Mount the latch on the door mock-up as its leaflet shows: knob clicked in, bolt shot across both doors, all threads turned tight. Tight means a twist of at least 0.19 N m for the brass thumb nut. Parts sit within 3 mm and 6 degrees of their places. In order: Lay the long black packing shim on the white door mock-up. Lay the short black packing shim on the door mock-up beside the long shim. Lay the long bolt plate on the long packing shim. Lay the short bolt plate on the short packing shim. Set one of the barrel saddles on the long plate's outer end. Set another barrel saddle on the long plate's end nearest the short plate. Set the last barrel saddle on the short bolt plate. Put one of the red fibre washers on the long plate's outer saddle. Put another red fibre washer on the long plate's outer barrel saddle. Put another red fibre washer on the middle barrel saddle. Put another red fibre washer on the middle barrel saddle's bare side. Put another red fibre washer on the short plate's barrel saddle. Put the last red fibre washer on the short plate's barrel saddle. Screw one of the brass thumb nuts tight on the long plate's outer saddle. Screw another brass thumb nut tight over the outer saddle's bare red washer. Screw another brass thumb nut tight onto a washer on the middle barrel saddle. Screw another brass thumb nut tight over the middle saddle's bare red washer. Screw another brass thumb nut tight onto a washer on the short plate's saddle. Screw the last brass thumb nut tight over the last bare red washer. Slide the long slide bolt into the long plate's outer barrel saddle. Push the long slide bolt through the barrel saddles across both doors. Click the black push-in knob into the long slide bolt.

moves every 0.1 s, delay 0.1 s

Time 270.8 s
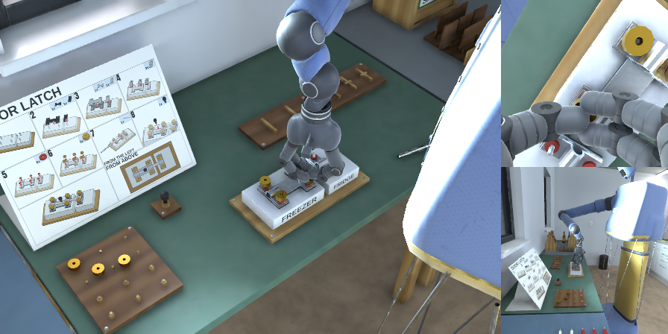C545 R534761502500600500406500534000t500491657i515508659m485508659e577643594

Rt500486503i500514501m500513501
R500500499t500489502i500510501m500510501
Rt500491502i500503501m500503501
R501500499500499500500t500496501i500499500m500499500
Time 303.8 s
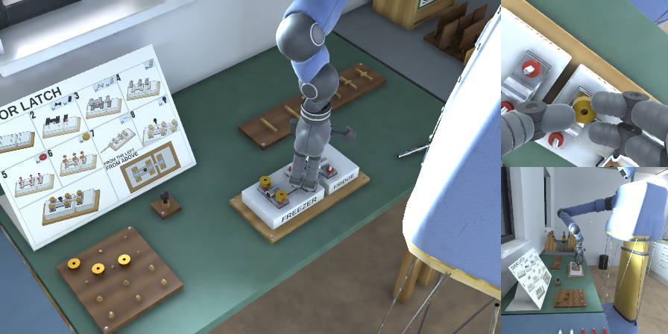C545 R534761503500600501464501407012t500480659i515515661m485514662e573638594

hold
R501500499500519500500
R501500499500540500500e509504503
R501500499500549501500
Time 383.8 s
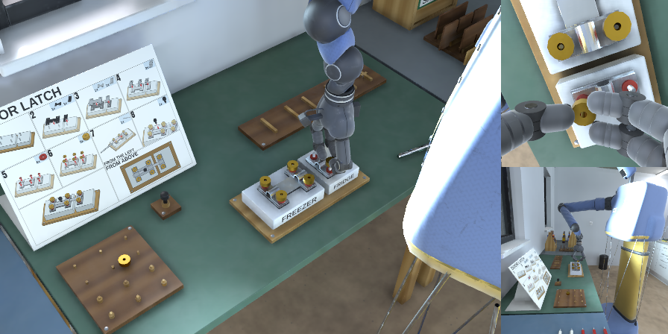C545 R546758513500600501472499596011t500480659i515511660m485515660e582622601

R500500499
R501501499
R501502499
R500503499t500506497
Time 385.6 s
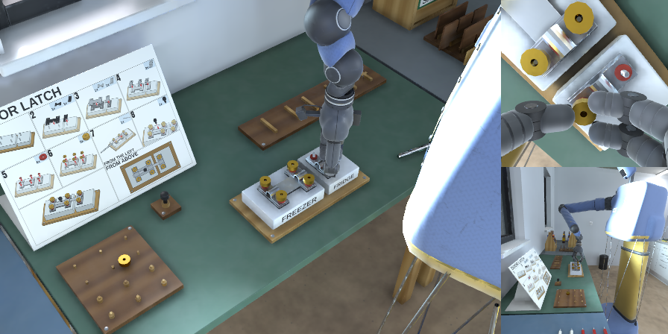C545 R546761513500600500530500596011t500480659i515512660m485515660e584625601

R501500497500549500500e508506502
R501500497500549500500
R501500497499549500500
R501500497499549500500e509504501
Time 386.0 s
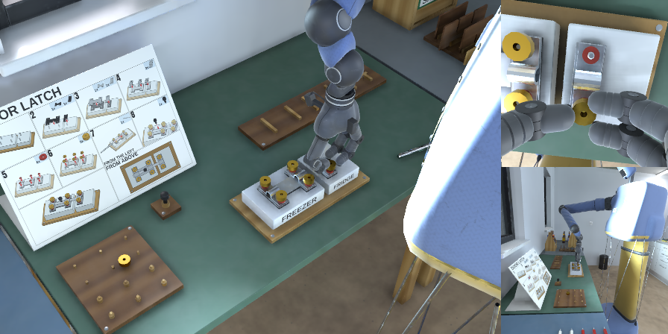C545 R547761513500600500585500553011t500480659i515512660m485515660e587627601

R500500497500549500500
R500500497500549499500
R500500497500549500500
R499500497500549500500e507506501
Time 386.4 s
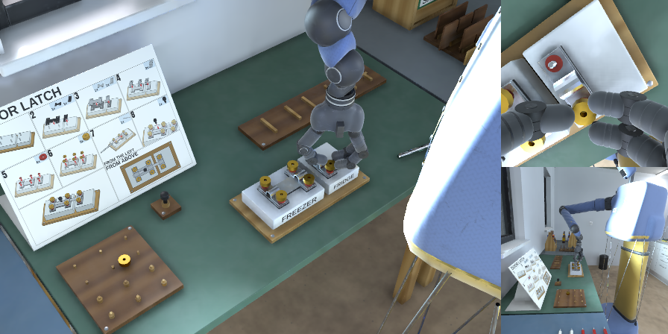C545 R547761513500600500599500485011t500480658i515512660m485515660e588629601

R499500497500549500500
R499500497500549500500e507504502
R499500498500549500500
R499500498500549500500e507504501
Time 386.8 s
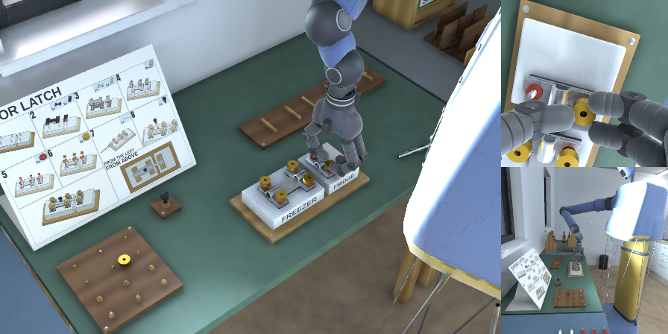C545 R547761513500600500566500425011t500480658i515512660m485515660e589631601

R499500498500549500500
R499500498500549500500e507504501
R499500499500549500500
R499500499500550500500e508504501
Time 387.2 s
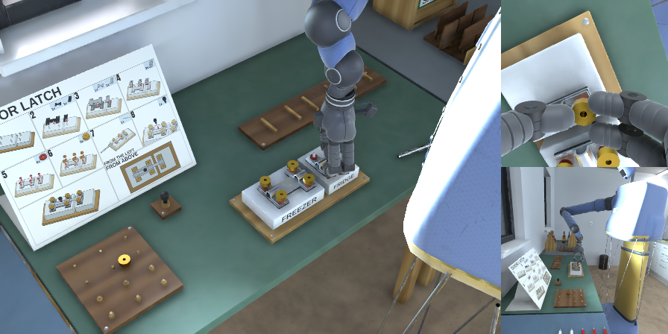C545 R547761512500600500501500400011t500480658i515512660m485515660e591633601

R499500499500549500500
R499500499500549500500e508504501
R499500500500549500500
R500500500500549500500e509503501
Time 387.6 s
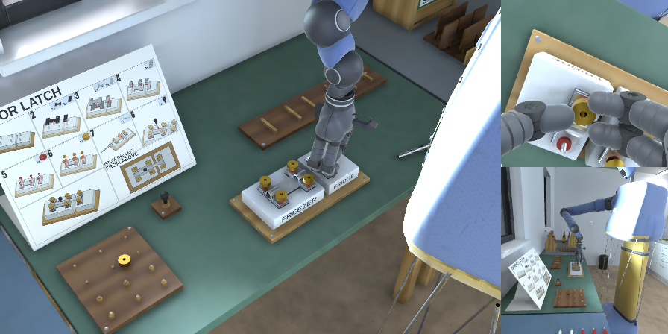C545 R547761512500600500435500424011t500480658i515512660m485515660e592635601

R500500500500549500500
R500500500500549500500e508503501
R500500500500549500500
R501500500500549500500
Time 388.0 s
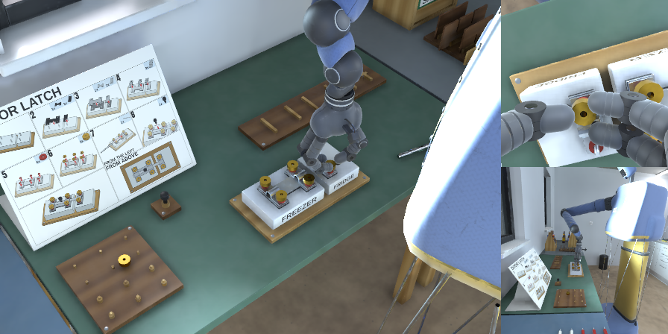C545 R546761512500600500401500484011t500480658i515512660m485515660e593636601

R501500500500549500500t500505498e508503500
R501500499500537500500t500502499i500498499m500497498
R501500499500518500500t500499500i500501500m500500501
R501500499500505500500t500498500i500502500m500502500
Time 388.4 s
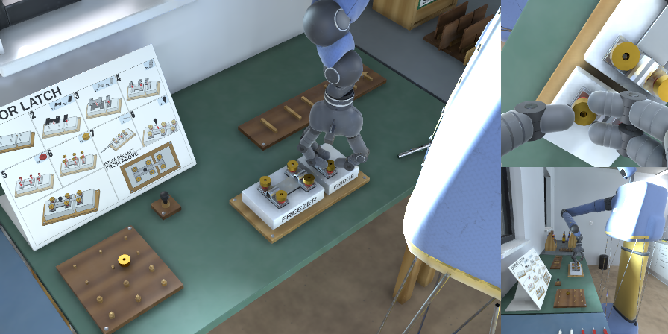C545 R546761512500600500409500541011t500480658i515512660m485515660e595637601

Rt500497500i500503500m500503500
R501499499t500495500i500504500m500505500
Rt500498500i500504500
Ri500505500m500504500
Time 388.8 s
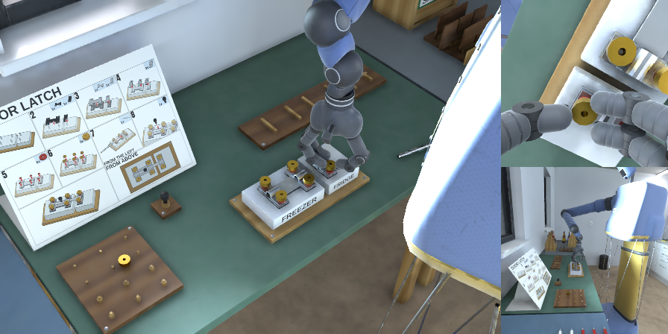C545 R547761513500600500410500543019t500476658i515516660m485518660e595638601

Rt500501500i500505500
Rt500501500
R501498498t500501500
Rt500501500
